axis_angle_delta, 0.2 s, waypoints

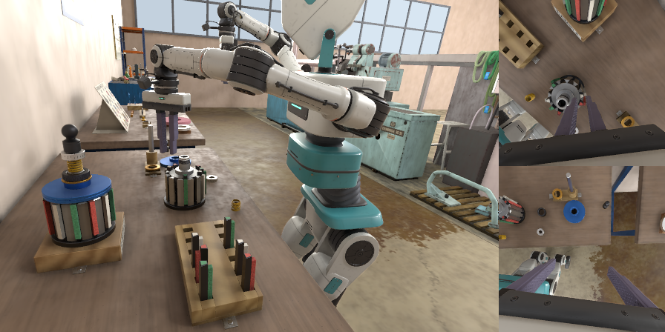R 350 -368 349, 0 0 -100, 0 -100 0, 128. L 545 44 164, 0 0 -100, 91 -41 0, 22. Base. Camera 446 897 419, -16 -93 -33, -99 15 6

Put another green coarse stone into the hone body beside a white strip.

right position: 0.0 0.0 0.0
left position: -0.7 1.2 3.1; rotation: 0.03 0.02 1.00 1.6
base: 0.0 0.0 0.0
